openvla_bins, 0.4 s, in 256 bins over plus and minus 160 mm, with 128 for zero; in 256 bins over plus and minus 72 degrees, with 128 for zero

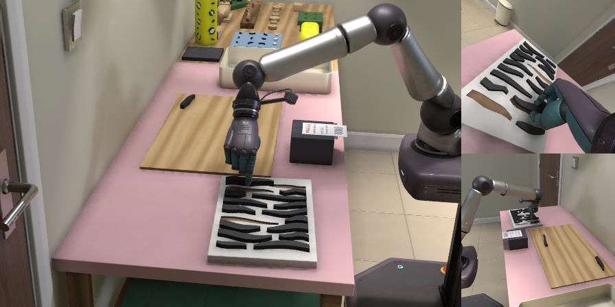R 41 56 1586, -2 91 42, -11 42 -90, 5, tips 15 32 124, 16 60 125, 7 45 63, -10 43 56, -22 42 51. Base. Camera 774, 2 -91 -42

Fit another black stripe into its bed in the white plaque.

128 136 131 129 129 128 0 128 128 128 128 128 128 128 128 128 128 128 128 128 128 128 128 128 128
